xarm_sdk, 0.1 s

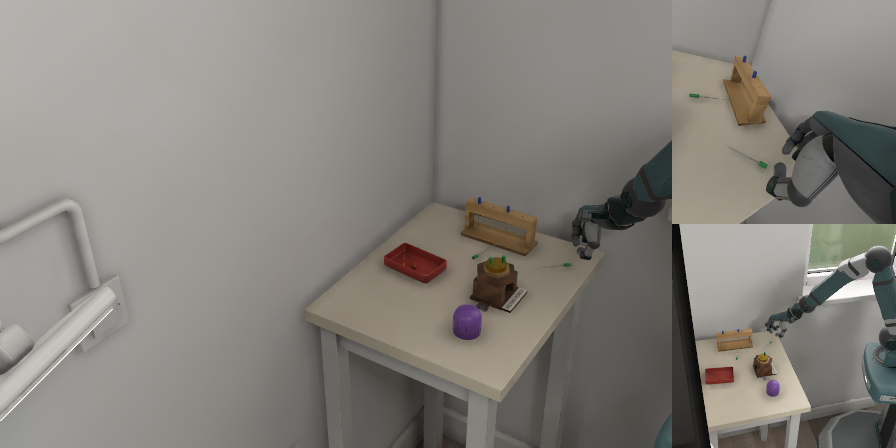R 551 -133 38, 17 17 -97, 82 -57 5, 8, tips 17 30 106, 18 62 108, 6 44 75. Camera -292 991 923, 72 -46 -51, -56 -82 -5
arm.set_servo_cartesian([550.8, -132.8, 37.6, 177.3, -13.7, 56.1])
arm.set_gripper_position(72)
arm.move_thumb(17.5, 29.5, 106.0)
arm.move_index(18.2, 61.7, 107.9)
arm.move_middle(6.3, 43.6, 74.5)

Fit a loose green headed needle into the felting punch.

arm.set_servo_cartesian([555.1, -128.1, 27.4, 177.7, -12.3, 57.7])
arm.set_gripper_position(9)
arm.move_thumb(18.5, 35.5, 104.0)
arm.move_index(19.2, 56.7, 104.9)
arm.move_middle(6.3, 43.6, 71.6)
